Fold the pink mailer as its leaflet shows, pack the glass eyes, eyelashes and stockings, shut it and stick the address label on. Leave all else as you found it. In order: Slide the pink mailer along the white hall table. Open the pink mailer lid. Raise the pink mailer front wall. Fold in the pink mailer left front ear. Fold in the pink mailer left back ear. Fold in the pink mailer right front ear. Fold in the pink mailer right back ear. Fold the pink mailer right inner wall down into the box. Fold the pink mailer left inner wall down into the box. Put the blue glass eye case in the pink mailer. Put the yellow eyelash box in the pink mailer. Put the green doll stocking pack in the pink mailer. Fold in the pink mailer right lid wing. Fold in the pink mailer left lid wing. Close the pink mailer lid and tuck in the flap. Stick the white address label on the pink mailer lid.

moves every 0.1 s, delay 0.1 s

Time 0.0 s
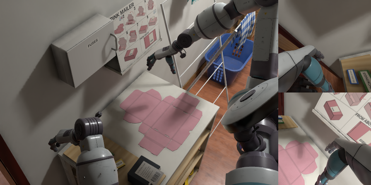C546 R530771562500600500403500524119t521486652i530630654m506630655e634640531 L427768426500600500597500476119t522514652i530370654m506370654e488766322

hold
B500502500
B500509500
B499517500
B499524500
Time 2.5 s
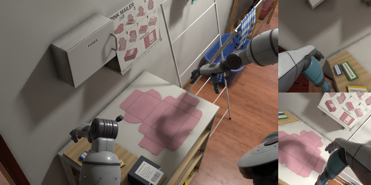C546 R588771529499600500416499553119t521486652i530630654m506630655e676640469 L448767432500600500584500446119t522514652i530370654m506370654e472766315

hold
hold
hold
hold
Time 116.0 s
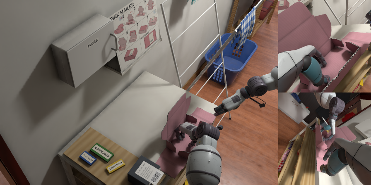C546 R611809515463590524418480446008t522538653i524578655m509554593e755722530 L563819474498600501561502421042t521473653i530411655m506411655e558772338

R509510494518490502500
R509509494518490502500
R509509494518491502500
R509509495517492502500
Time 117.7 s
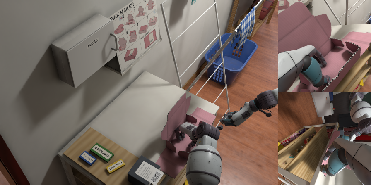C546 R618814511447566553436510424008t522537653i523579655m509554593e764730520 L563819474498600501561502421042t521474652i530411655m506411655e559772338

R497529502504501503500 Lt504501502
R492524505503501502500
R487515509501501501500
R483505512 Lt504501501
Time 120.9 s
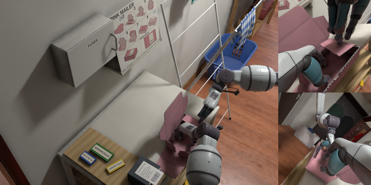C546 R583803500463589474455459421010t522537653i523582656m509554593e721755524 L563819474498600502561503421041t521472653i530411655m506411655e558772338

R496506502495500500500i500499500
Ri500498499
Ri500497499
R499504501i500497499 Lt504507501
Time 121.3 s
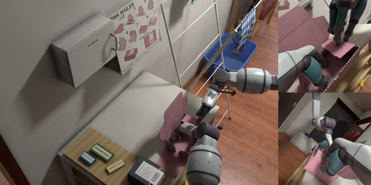C546 R582804501462586465456450425010t522537653i523582656m509554593e718759521 L563819474498600502561503421041t521472653i530411655m506411655e558772338

hold
R498505501501500499500i500496499
R496506501504500497500
R494508500509500494500i500495499
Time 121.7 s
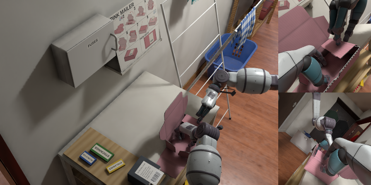C546 R582804501462586465456450425010t522537653i523581655m509554593e718759521 L563819474498600502561503421041t521472653i530411655m506411655e558772338

R493511499515500490500
R492516498520501487500
R493520497522503486500i500496500
R495520497521503487500
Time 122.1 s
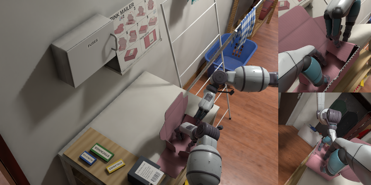C546 R580808501474595483451472417009t522537653i523579654m509554593e713754526 L563819474497600502561503421041t521472653i530411655m506411655e559772338

R497516499516503491500t500502499i500497499m500500499
R498513501510502494500t500506499i501493498m500500497 Lt504508502
R500511502t500508498i501493498m500499496
Rm500499496
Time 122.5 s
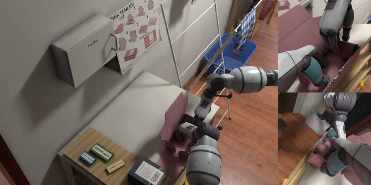C546 R578812500486599506446498416011t521536653i523581655m509555592e707752529 L563819474498600502561503421041t522472653i530411655m506411655e559772338

Rm500500496
hold
hold
R501510505 Lt503509501
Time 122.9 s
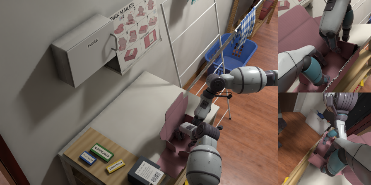C546 R578812500486599507446498416010t521537653i523581654m509554587e707752529 L563819474498600502561503421041t522472653i530411655m506411655e559772338

R501510506m500500501e499497502
R501510506e500497502 Lt503510501
R501511507
hold
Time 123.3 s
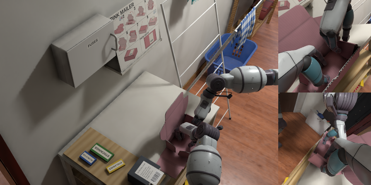C546 R578812500486599507446498416009t521538653i523582654m509554588e707751529 L563819474498600502561503421041t522472653i530411655m506411655e559772338

R502511507
R502512507
R502512507
hold
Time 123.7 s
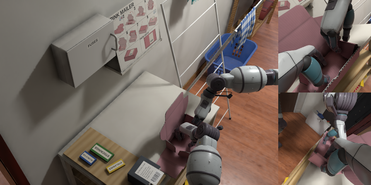C546 R579812501486599506446498416008t521540653i523583655m509554588e708751529 L563819474497600502561503421041t522472653i530411655m506411655e559772338

R501513507
hold
R501513506
Lt502510502
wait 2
R501510506500500500500 Lt502514502i500497500m500497500
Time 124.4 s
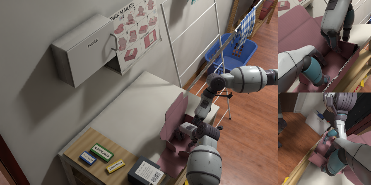C546 R579812501486599506446498416008t521540652i523583655m509554588e708751529 L563819474497600502561503421041t522472653i530411655m506411655e559772338

R501506505497500502500 L501514499t502519501i500494500m500494500
R501502505494499503500 L501507499500499501500t502523501i500492500m500492500
R501497504491499505500 L501497499500497501500t502524500e500500499
R501493505488498507500 L500483500501496501500t501521500e498497502
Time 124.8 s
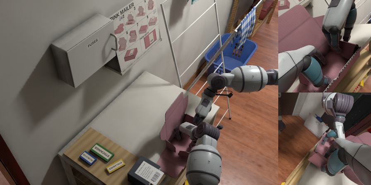C546 R579811501482598499448489416008t521540653i523583655m509554588e710751529 L563818474498600501562502422060t523485654i530404655m506404655e559773338

R502490504485498509500t501506499 L498469501501496501500t499501500e496495506
R503494502487498507500t501508498i501493498m500500499 L500464499500496500500t498489500e494494508
R503500501491499504500t501508498i501492498m500500498 L500466497500496500500t498487500e493494507
R501501500495500502500t501509498i501491498m500500497 L495473492500497500500t499491499
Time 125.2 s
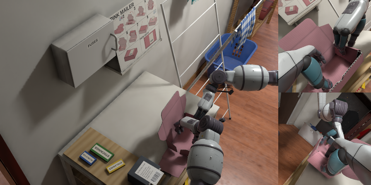C546 R579807502471594480452468418006t521540653i523580654m509554587e714753527 L562805474497600503567504426066t522489654i530402655m506402655e557771340

Rt501509498i501491498m500500497 L490485485499497499500
Rt501510498i501490498m500500497 L484496475498496498500
Rt501510497i502489497m500500497 L480501470498495498500
Rt501508498i502490498m500500497 L483505472499496498500
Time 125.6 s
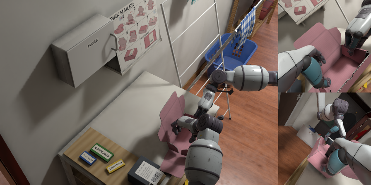C546 R579807502470593477453465419005t522541653i523579655m509555584e714754526 L557798466498600502571503430060t522483653i530402655m506402655e554768336

Rt501505499i501493499m500501497 L487506479499497499500e497493478
Rt500503499i500496499 L493510489
Rt500501500i500497499 L497513496
Rt500501500i500498499m500500502 L500511499
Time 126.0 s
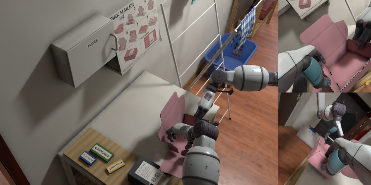C546 R579807502470593477453465419006t522541653i523579655m509555580e714754526 L552800458499600501574501433060t522483653i530402655m506402655e553765327

Rt501501500m500499504
Rt501501500i500499500m500499505
Rm500499505
Rt501501500m500500504
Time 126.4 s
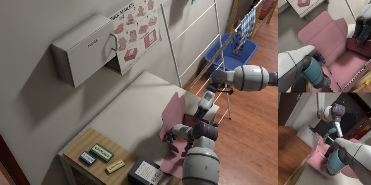C546 R579807502470593477453465419009t521538654i523581655m509554585e714754526 L552802458499600501574501433060t522483653i530402655m506402655e554766326

Rm500500504
R501502499 L502502499
Rt500502499i500498499m500500502
R501502499m500500502
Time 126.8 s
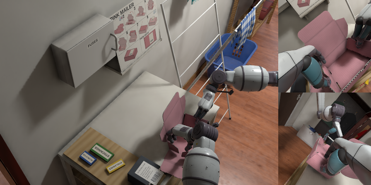C546 R579807502470593477453465419010t522537654i523581655m509554589e714754526 L552802458499600501574501433060t522483653i530402655m506402655e554766326

Rt500502499
Rt500504499i500497499
Rt501508498i501494499m500500499
Rt501513497i501490498m500500496
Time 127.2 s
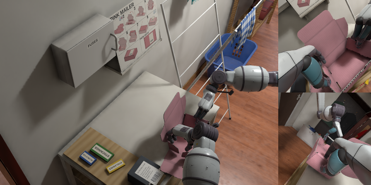C546 R580807502470593477453465419010t521537653i523581655m509554591e715755526 L552802458499600501574501433060t522483653i530402655m506402655e554766326

Rt501516496i502487497 L502499499500499500500
Rt501513496m500500496 L505495497500498500500
Rt500506498i501492498m500500496 L508495496500497500500
Rt500503499i501495499m500500496 L508501495500495500500
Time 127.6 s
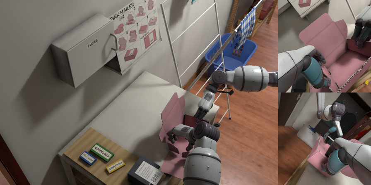C546 R580808502470593477453465419002t522543652i523578655m509554586e715755526 L554801457499600501575501434060t522483653i530402655m506402655e554766326

Rt500501500i500496499m500500496 L507506495500495500500
Rt500501500i500498499m500501497 L504509497
Rt501500500m500501500 L502510499
R500500500t501500500i500499500m500500503 L501508500
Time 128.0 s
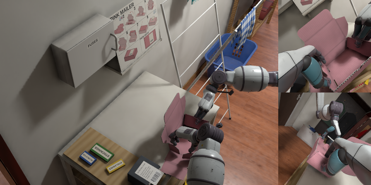C546 R580808501470593477453465419005t521541653i523579655m509555581e715755526 L556803456499600501579501438060t522483653i530402655m506402655e557769326

Rt501501500m500500504 L501506500
Rt501505499i500496499 Lm500496501
Rt501504499m500500501
Rt501503499i500497499 Lm500496501
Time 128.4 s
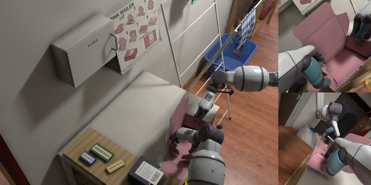C546 R580807501470593477453465419008t521539653i523580655m509555585e715755526 L556805456499600501579502438059t522483653i530402655m506404654e558769325

Rm500500501 Lm500496501
R500501500t501506498i501495499 L500498499t500503500i500497500m500493501
R500502500t501509498i501493499m500500498 L501492498t500506500i500493500m500488501
R500503500t501510498i501492498m500500496 L501487495501500499500t500509500i500490500m500485500e495494495
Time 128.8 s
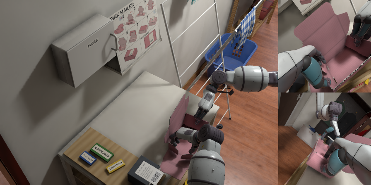C546 R580808501470593477453465419008t522539653i523580655m509555586e715755526 L557804455499600501579501438061t522483653i530402655m506400655e557769325

R500503500i501492498 L500487491504499497500t500511500i500489500m500490499
Rt501504499i501494499m500500496 L497490487508498495500t500511500i500489500m500493499
Rt500501500i500497500m500501498 L495494482512497493500t500511500i500490500m500494500
Rt499500500i500498500m499500500 L494496479514497492500t500511500i500490500m500492500
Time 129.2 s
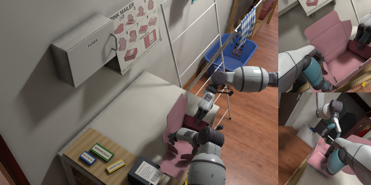C546 R580809502471593477453465419003t522542652i523578655m509555581e714755525 L556799452504599509580503440090t521497653i530386655m506385654e557767319

Rt499500500i500499499m500500503 L494498479515497492500t500509500i500491500m500490500
R500501500i500499499m500499504 L493499481516497492500t500510499i500493500m500489500
Rt500501500m500499505 L493501483515497491500t500508499i500496500m500492500
Rt500501500i500498500m500500504 L494503486515497491500i500495499e511484460
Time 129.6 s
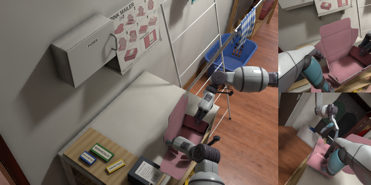C546 R580809501470593477453465419007t521539653i523580655m509554584e714755525 L554798444515594531583506445116t521510653i530374655m506373654e562762298

Rt500501500m500500504 L494506489515497491500m500498500
Rm500500503 L494509493515497490500
Rm500500503 L495511498515497489500
Rt500502499i500498499 L496513503515498490500
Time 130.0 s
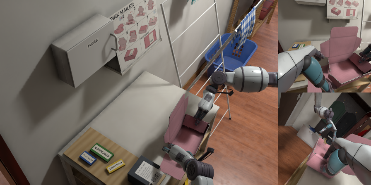C546 R580809501470593477453465419009t521538654i523580655m509554589e714755525 L552800441525582552586505450119t521513652i530371654m506370655e567757284

Rm500500502 L496516506514498490500
L496518507513498490500
Rt501503499 L497517507513498490500
Rt501508498i501494499m500500499 L497514506511498492500
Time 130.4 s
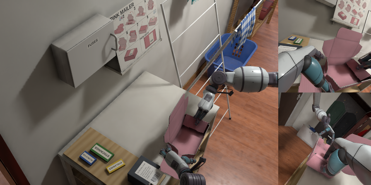C546 R580809502470593477453465419009t521537653i523581655m509554591e714755525 L551806444535565568588502452119t521513652i530371654m506370655e573760281

Rt501511497i501491498m500500496 L498510505508499494500
Rt501512497i501490498 L499506503505499496500
Rt501509498i501492498m500500496
Rt501505499i501494498m500500496 L500501500500500500500
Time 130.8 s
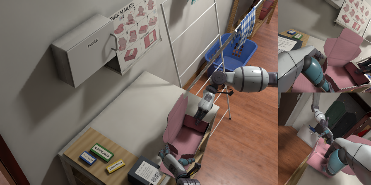C546 R580809502471593477453465419003t522542652i523578655m509554587e714755525 L550809446539554575589500454119t521513652i530371654m506370655e576763282

Rt500502500i500496499m500500496
Rt500501500i500498500m500500496
Rt500499500i500499500m500501499
Ri500499500m500500501
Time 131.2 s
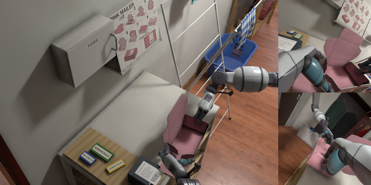C546 R580809502471593477453465419005t522541653i523579655m509554582e714755525 L550809446539554574589500454119t521513652i530371654m506370655e576763282

R500499500m500500504 L500499500
Rt500501500i500499500m500500504
R500499500m499500504
Rm499500504
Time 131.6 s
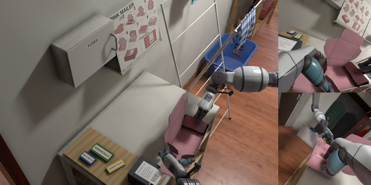C546 R580809501470593477453465419008t521538653i523580655m509554586e714755525 L550809446539554574589500454119t521513652i530371654m506370655e576763282

hold
Rm500500502
Rm500500502 Lt500504499i500494498m500498499
Lt499513494i500489494m500491494
Lt498521488i500476485m500483489
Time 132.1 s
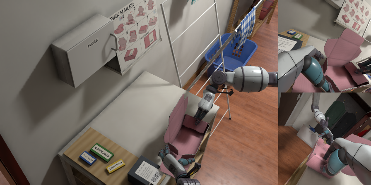C546 R580808501470593477453465419009t521538653i523580655m508554589e714755525 L550809446539554574589500454119t521514652i530371654m506370654e575763282

Lt501524482i500476482m500475482
Lt502518485i500481481m500484486
Lt500510490i500490489m500491491
Lt500504495i500495495m500494494
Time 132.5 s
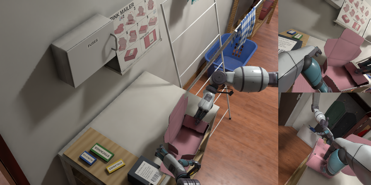C546 R580808501470593477453465419009t521538653i523580655m508554591e714755525 L550809446539554574589500454119t522541635i530345636m506346637e576763282

hold
Rt500502499
L502503504
Rt500502500 L504507509
